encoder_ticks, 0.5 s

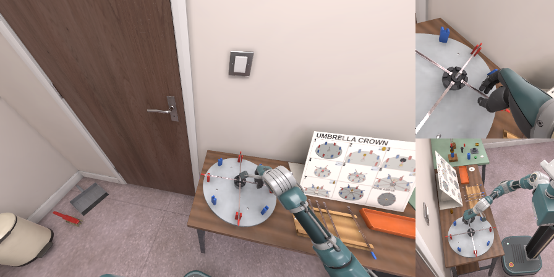R joints 30 31 -43 113 19 -84 39, 525 -75 62, 1 -3 -100, 99 15 0, 14, tips 15 32 125, 24 61 125, 6 62 126, -10 41 61, -22 40 55. Torso joints 660. Base. Camera 132 26 638, 70 26 -67, 34 -94 0
2387,2397,1564,3335,2265,1096,2496,14,15,32,125,24,61,125,6,62,126,-10,41,61,-22,40,55,660,0,0,2048

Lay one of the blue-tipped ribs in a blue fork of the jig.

2399,2397,1571,3348,2276,1071,2496,15,15,32,125,24,61,125,6,62,125,-10,41,66,-22,40,58,660,0,0,2048
